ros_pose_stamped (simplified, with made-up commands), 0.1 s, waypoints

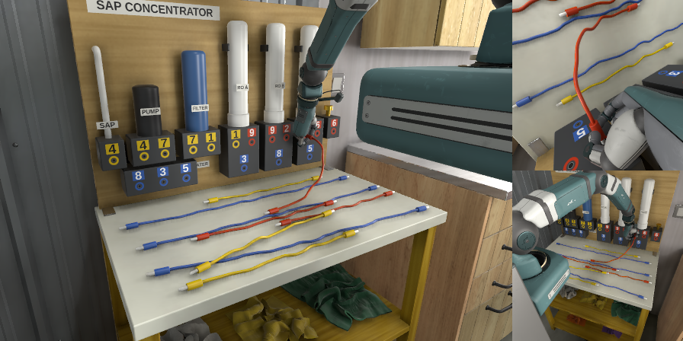R 732 -238 147, 44 -65 -63, -2 69 -72, 2, tips 18 35 106, 18 58 107, 6 46 62. Camera -136 478 404, 82 -48 -32, -51 -86 1
pose: {position: {x: 0.7321, y: -0.2382, z: 0.1471}, orientation: {x: -0.095, y: 0.897, z: -0.382, w: 0.203}}
gripper: {position: 0.0023}
thumb: {thumb_x: 0.0184, thumb_y: 0.0346, thumb_z: 0.1056}
index: {index_x: 0.0184, index_y: 0.0583, index_z: 0.1073}
middle: {middle_x: 0.0063, middle_y: 0.0456, middle_z: 0.0619}

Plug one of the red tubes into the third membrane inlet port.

pose: {position: {x: 0.7397, y: -0.2382, z: 0.1506}, orientation: {x: -0.090, y: 0.896, z: -0.384, w: 0.203}}
gripper: {position: 0.0000}
thumb: {thumb_x: 0.0188, thumb_y: 0.0462, thumb_z: 0.1001}
index: {index_x: 0.0211, index_y: 0.0464, index_z: 0.0998}
middle: {middle_x: 0.0064, middle_y: 0.0447, middle_z: 0.0628}
